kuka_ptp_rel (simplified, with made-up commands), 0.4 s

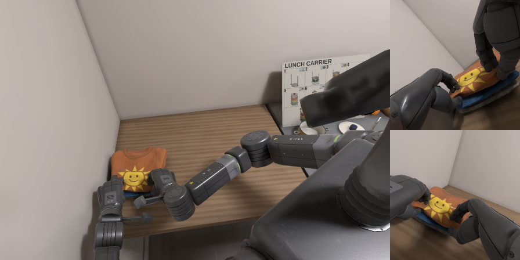R joints 60 -8 -92 85 -1 -97 119, 468 163 71, 42 22 -88, 86 -40 31, 15, tips 15 33 123, 25 61 125, 6 65 124, -10 41 62, -21 39 56. L joints 10 48 -22 105 27 -18 17, 532 259 66, 59 -18 -79, -72 32 -61, 17, tips 16 -33 124, 24 -65 125, 6 -65 125, -10 -42 61, -21 -39 56. Torso joints 304. Base. Camera 10 270 764, 60 -40 -69, -58 -81 -4

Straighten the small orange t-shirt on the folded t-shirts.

R: PTP_REL {A1 0.71, A2 -0.49, A3 -0.59, A4 0.70, A5 0.80, A6 -1.17, A7 0.64}
R: GRIP(35.5)
R: SET_thumb({thumb_x 0.1, thumb_y -0.6, thumb_z 0.2})
R: SET_index({index_x -1.3, index_y 0.6, index_z -0.1})
R: SET_middle({middle_x -0.1, middle_y 0.0, middle_z 0.3})
R: SET_ring({ring_x 0.1, ring_y -0.2, ring_z 2.4})
R: SET_little({little_x -0.3, little_y 0.0, little_z 1.2})
L: PTP_REL {A1 -1.34, A2 0.86, A3 1.19, A4 1.55, A5 0.00, A6 -0.34, A7 0.50}
L: GRIP(35.8)
L: SET_thumb({thumb_x 0.0, thumb_y 0.7, thumb_z -0.2})
L: SET_index({index_x -0.1, index_y -0.4, index_z 0.5})
L: SET_middle({middle_x 0.1, middle_y -0.9, middle_z -0.2})
L: SET_ring({ring_x 0.1, ring_y 0.1, ring_z 2.4})
L: SET_little({little_x 0.1, little_y -0.5, little_z 1.2})
SET_torso({t1 -1.2})
